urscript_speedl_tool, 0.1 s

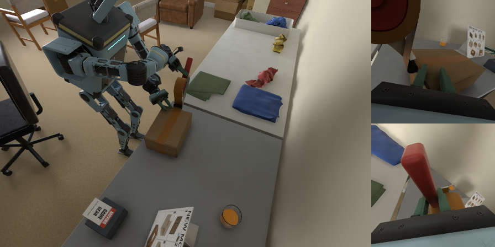R 25 656 905, 69 30 -66, -18 -81 -55, 22. L -84 788 757, 60 17 -78, -79 -1 -61, 31. Base. Camera 905, 2 78 63, 100 -3 0

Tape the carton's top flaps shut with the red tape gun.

speedl(in_tool([0.013, -0.051, -0.008, -0.11, 0.00, -0.14]), a=5) # right
rq_move(255) # right
speedl(in_tool([0.000, 0.000, 0.000, 0.00, 0.00, 0.00]), a=5) # left
rq_move(183) # left
set_base([0.000, 0.000, 0.00])
